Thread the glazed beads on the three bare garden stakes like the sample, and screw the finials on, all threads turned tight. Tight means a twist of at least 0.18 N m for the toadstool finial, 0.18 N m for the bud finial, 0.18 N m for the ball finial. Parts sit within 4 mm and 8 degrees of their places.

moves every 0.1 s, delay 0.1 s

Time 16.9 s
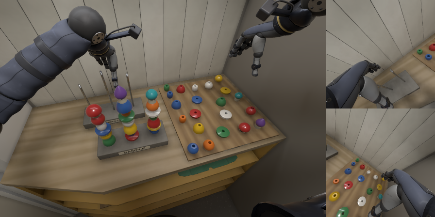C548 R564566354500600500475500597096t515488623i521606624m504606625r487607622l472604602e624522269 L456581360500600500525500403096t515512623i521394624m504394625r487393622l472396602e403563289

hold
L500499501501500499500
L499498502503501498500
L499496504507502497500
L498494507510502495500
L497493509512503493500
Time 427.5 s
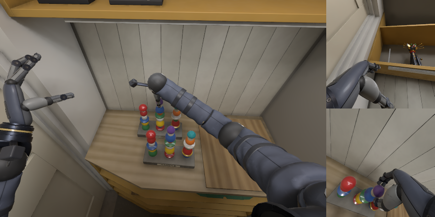C548 R496634379500600500508500600040t514519625i524573626m506574625r490542556l478542551e556607310 L427563328549503587548582470096t515512623i521394624m504394625r487393622l472396602e397625215

R500499500500451501500r500499503l501497505
R500500500500451501500i500501499r500499507l500499503
R500499501500451501500l501498503
R500499502499451501500l501498503
R500500502499451501500r500500502
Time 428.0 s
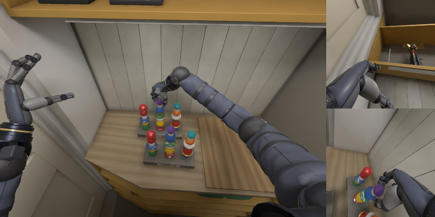C548 R496634379501600500424501565041t515519625i524575625m506574625r490540563l479539556e572602311 L427563328549503587548582470096t515512623i521394624m504394625r487393622l472396602e397625215

R500500501500452501500i500499500r500500502l500500502
R499499500500452501500r500500502
R499499500500452501500
R499499500500460501500l500501501
R499499500500469500500
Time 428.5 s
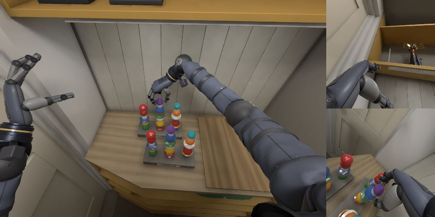C548 R496634379500600500402500481041t515519625i524574625m506574625r490540566l479538559e561591319 L427563328549503587548582470096t515512623i521394624m504394625r487393622l472396602e397625215

R500500500500473500500
R500500500500478500500
R500500500501488500500
hold
R502500500500500499500
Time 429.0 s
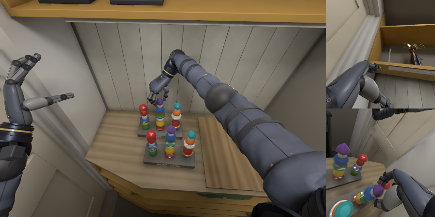C548 R496634379499600500416500446041t515519625i524574625m506574625r490540566l479539559e543579324 L427563328549503587548582470096t515512623i521394624m504394625r487393622l472396602e398625215

hold
hold
R499501500500502500500t500507500i500494500m500494500
R499501500500503500500t500512500i500489500m500489500
R501500500500503500500t500503500i500497500m501498500
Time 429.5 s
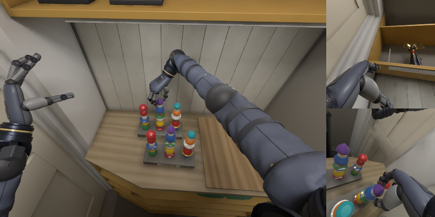C548 R496634379500600500415500448034t515522625i524571625m506571625r490540566l479539559e543579324 L427563328549503587548582470096t515512623i521394624m504394625r487393622l472396602e398625215

R501500500500505500500t501505498m500501499r500500499
R502501501500515500500t501509497i499498499m500499498r500500497l500500497
R501501500500526500500t502511497i499496499m500496498l501500497
R501500499500531500500t502509498r500500497
R501500499500538500500t502510498i499494499m500495499r500500497l501501498
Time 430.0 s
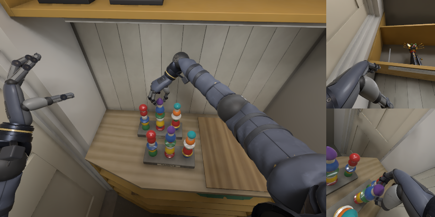C548 R496634379501600500403501475031t515525624i524571625m506570624r490540563l479539557e554587321 L427563328549503587548582470096t515512623i521394624m504394625r487393622l472396602e397625215

R500501499500546500500l500500498
R500500499501549500500r500500497l500500498
R500500499501548501500r500500497l500500498e517525482
R500500499500534501500
R499500500500514501500r500501498l500501498
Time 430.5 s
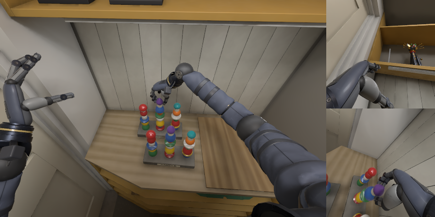C548 R496634379500600500416500555030t514525624i524571625m506570625r491540559l479540554e571601312 L427562328549503587548582470096t515512623i521394624m504394625r487393622l472396602e397625215

R499500500500503500500
hold
Rt502509499m500496499r499501499l500501499
R500500500500499500500t501504500i499498500m500498500
R500499500500498500500t500499500i500501500m500501500r500500501l500500501
R500499500500487500500t500498500i500502500m500502500r501499501l500499501
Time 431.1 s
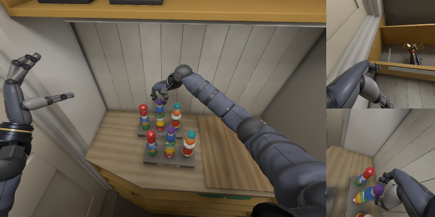C548 R496634379500600500420500560031t514524624i524571625m506570625r490542557l478541552e571603311 L427562328549503587548582470096t515512623i521394624m504394625r487393622l472396602e397625215

R500500500500473500500t500497500i500503500m500503500
R499500501500465500500i500503500m500503500
R500499501499463500500t500498500i500502500r500500501
R499499500500463500500t501498500r499500503l500500503
R499499500500464500500t501498500m500501500r499499504
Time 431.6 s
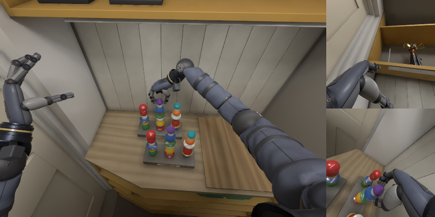C548 R496634379500600500401500515038t514521624i524575626m506574625r491541558l478540553e565597316 L427562328549503587548582470096t515512623i521394624m504394625r487393622l472396602e397625215

R500499500500475500500l500499502
R500499500500489501500i499500500r500499503l500500502
Rr500500502
Rr500500502l501500502
Rr500500502
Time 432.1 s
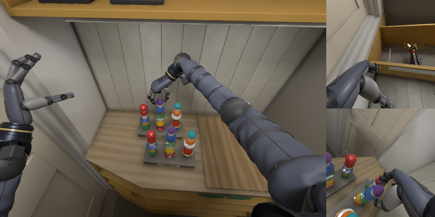C548 R496634379499600499403499477040t515519624i524575626m506575625r490539563l478540556e557590320 L427562328549503587548582470096t515512623i521394624m504394625r487393622l472396602e398625215

Rr500500502l500500502
R499500500501501499500t500506500i500494500m500494500r500501502l500499502
R500500500500502499500t500509500i500490500m500491500
R501500500500502500500t501507499i500497499m500497499r500501500
R501500500500503500500t501514497i499494498m500496498r500500497l501501498
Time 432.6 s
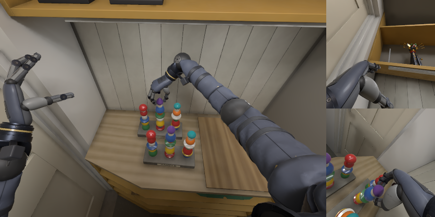C548 R496634379500600500402500479032t515523624i524571626m506570625r490540566l478539559e557590320 L427562328549503587548582470096t515512623i521394624m504394625r487393622l472396602e398625215

R501501500500507500500t502522494i499490497m500492497
R500501500500516500500m500491497r500500497l501501497
R500501500500525500500t503520494i499488497m500490497r500500497
R500502500500529500500r500500497l500500498
R500503500500525500500t504520494r500500497l500500498
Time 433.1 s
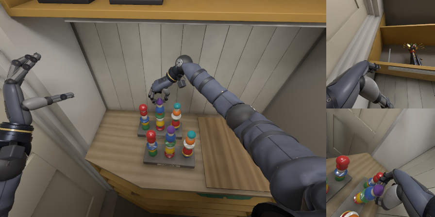C548 R496634379500600500400500503029t513525624i524570625m507570625r490540562l479540556e563595317 L427562328549503587548582470096t515512623i521394624m504394625r487393622l472396602e397625215

R500502500500514501500m499491497r500500497l500500498
Rt505521494i498488497m499490497l500501498
Rt506521494r500501497l500501498
Rl500501498
R500502500500504500500l500501498
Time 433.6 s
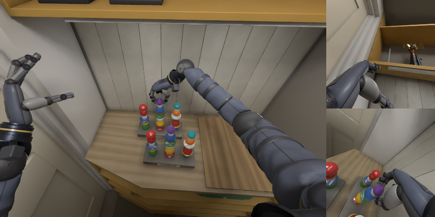C548 R496634379499600500403500526029t514525624i524570625m506569625r490540558l479541553e568599315 L427562328549503587548582470096t515512623i521394624m504394625r487393622l472396602e397625215

R500502500500516499500t505522494r499501499
R500502500500527499500
R500503500500532500500
R500502500500528500500r500502499
R500502500500516500500
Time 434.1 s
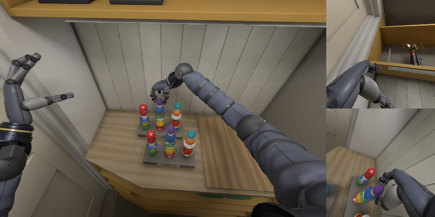C547 R496634379500600500418500558029t514525624i524570625m506569625r490542557l478542551e571602312 L427562328549503587548582470096t515512623i521394624m504394625r487393622l472396602e397625215

hold
Rt507522494
hold
R499502501500504500500
R499502500500516500500
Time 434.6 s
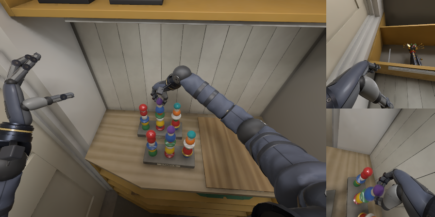C547 R496634379500600500427500568029t514525624i524570625m506569625r490543556l478542551e571603311 L427562328549503587548582470096t515512623i521394624m504394625r487393622l472396602e397625215

R500502500500523500500
R500502500500516500500
hold
hold
R500503501500514499500
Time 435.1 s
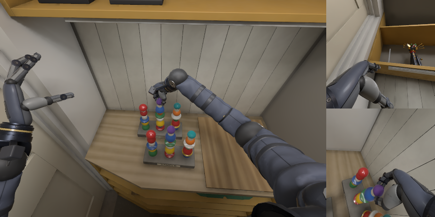C547 R496634379499600500446500584029t514525624i524570625m506569625r490543556l478542551e570605310 L427562328549503587548582470096t515512623i521394624m504394625r487393622l472396602e397625215

R499502500500525499500t508523493
R499502500500518500500
R499502501500507500500
hold
hold
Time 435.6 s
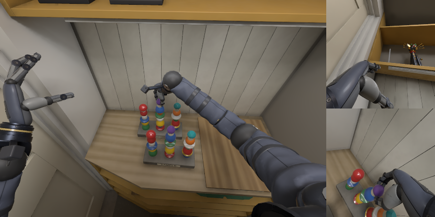C547 R496634379500600500468500595029t514525624i524570625m506569625r490543556l478542551e567607309 L427562328549503587548582470096t515512623i521394624m504394625r487393622l472396602e397625215

R499502501500514500500
R499502501500525500500
R499502501500518499500
R499502501500507499500
hold
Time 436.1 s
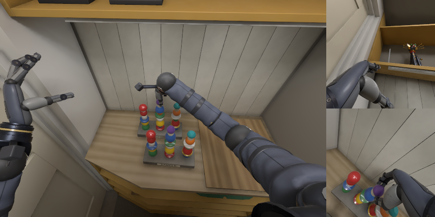C547 R496634379500600500490500599029t513525624i525569625m506569625r490543556l478542551e562609309 L427562328549503587548582470096t515512623i521394624m504394625r487393622l472396602e397625215

R500502501t511523493i497489497
R500502501500503500500
R500502501500514500500
R499502501499524500500
R499502501499518499500
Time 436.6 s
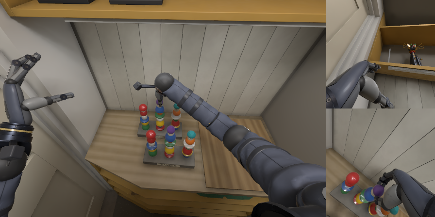C547 R496634379499600500500500600029t514525624i524570625m506569625r490543556l478542551e559609309 L427562328549503587548582470096t515512623i521394624m504394625r487393622l472396602e397625215

R499502501500507499500
hold
hold
R500502501500514500500
R500502501500526500500
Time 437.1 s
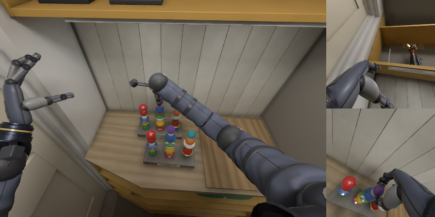C547 R496634379500600500515500599029t514525624i524570625m506569625r490543556l478542551e555609309 L427562328549503587548582470096t515512623i521394624m504394625r487393622l472396602e397625215

R499502501500519499500
hold
Rt512523493
hold
R500502501499504500500
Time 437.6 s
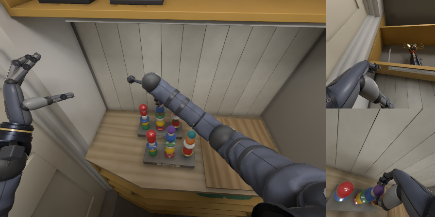C547 R496634379500600501538500592029t513525624i524569625m506569625r490543556l478542551e549609309 L427562328549503587548582470096t515512623i521394624m504394625r487393622l472396602e397625215

R500502501499515500500
R500502501500524499500
R500502501500519499500
Rt513524493
hold
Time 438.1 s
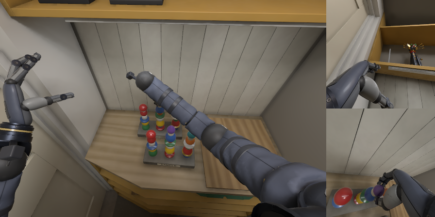C547 R496634379500600500560500580029t512525624i524569625m506569625r490543556l478542551e542608309 L427562328549503587548582470096t515512623i521394624m504394625r487393622l472396602e398625215

hold
R500502501500515499500
R500502501500526499500e476488504
R500502501500519499500
hold
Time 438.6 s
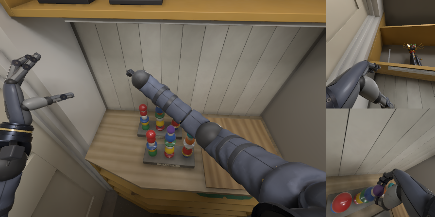C547 R496634379500600501574500568029t513525624i524569625m506569625r490543556l478542551e537605310 L427562328549503587548582470096t515512623i521394624m504394625r487393622l472396602e397625216

R500502501499502500500
hold
Rt511518495i498491498m499493498
Rt504506499i499497499m500498499
R500501502500496500500t500499500i500501500m500501500
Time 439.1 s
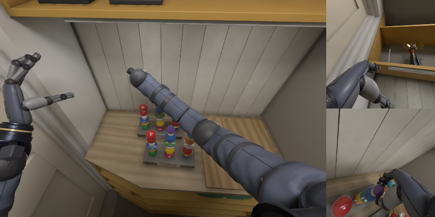C547 R496634379500600500577500564029t512525624i524570625m506569625r490543556l478542551e535604310 L427562328549503587548582470096t515512623i521394624m504394625r487393622l472396602e397625215

R501501502500479500500t500498500i500502500m500502500
R501500501500461500500t501497500i500504500m500503500
R502500500500453500500t501497500i500504500m500504500
R502500500500451499500i500501500m500503500e546504499
R501499500500451499500
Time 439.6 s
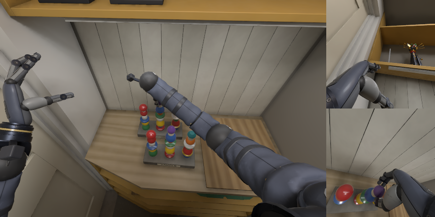C548 R496634379500600500538500593037t513520624i524573625m506572625r490543556l478542551e549609309 L427562328549503587548582470096t515512623i521394624m504394625r487393622l472396602e397625215

R500499500499451500500t501499500r500499502l500499501
R499500500499451501500i500501500r500500503l500500503
R500499500500451501500t502499500r500499504l500499504
R501499501500451501500r500497505l501497504
R501499501500451501500r500497504l501498505
